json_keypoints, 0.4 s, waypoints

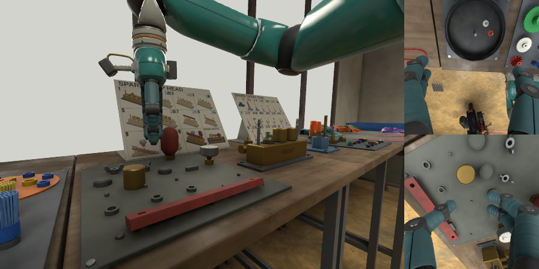R 484 -161 97, 2 -2 -100, 95 -32 3, 47, tips 0 -33 145, 12 32 146, -12 32 146. L 400 484 192, 0 0 -100, 0 -100 0, 126, tips 0 75 145, 12 -74 147, -12 -74 147. Base. Head -34 6. Camera 163 -52 128, 82 -56 -10, -57 -82 0
{"right": {"points": [481.8, -158.8, 216.9, 452.3, -150.2, 96.1, 516.2, -171.7, 97.8], "thumb": [0.0, -32.8, 145.3], "index": [11.5, 31.6, 146.4], "middle": [-11.5, 31.8, 146.4]}, "left": {"points": [400.7, 484.0, 311.7, 400.5, 411.2, 191.5, 400.4, 557.3, 191.9], "thumb": [0.0, 75.1, 145.4], "index": [11.5, -74.1, 146.5], "middle": [-11.5, -74.1, 146.5]}, "base": [0.0, 0.0, 0.000], "head": [-0.601, 0.101]}

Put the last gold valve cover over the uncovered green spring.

{"right": {"points": [484.4, -122.9, 198.5, 455.4, -112.8, 77.7, 519.3, -135.8, 79.5], "thumb": [0.0, -33.1, 145.4], "index": [11.5, 31.8, 146.4], "middle": [-11.5, 32.0, 146.4]}, "left": {"points": [400.5, 483.9, 312.0, 400.4, 411.0, 191.9, 400.3, 557.1, 192.1]}, "base": [0.0, -0.1, 0.000]}
